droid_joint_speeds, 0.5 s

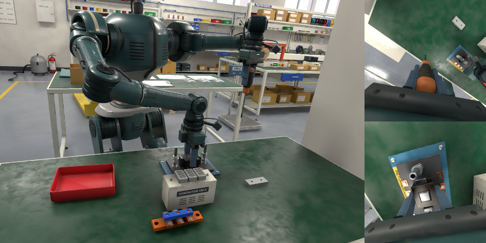R joints 72 16 -98 91 -107 77 9, 416 -14 39, 0 1 -100, 94 -35 -1, 46. L joints 95 57 -78 111 -82 104 58, 417 256 300, 0 0 -100, 6 -100 0, 29. Torso joints 457. Base. Camera 960 -567 470, -69 63 -35, 65 75 8

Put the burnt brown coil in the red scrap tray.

[0.14, 0.04, 0.10, 0.14, 0.12, 0.14, 0.04, 0.65, 0.00, 0.00, 0.00, 0.00, 0.00, 0.00, 0.00, 0.99, 0.000, 0.000, 0.000, 0.000]
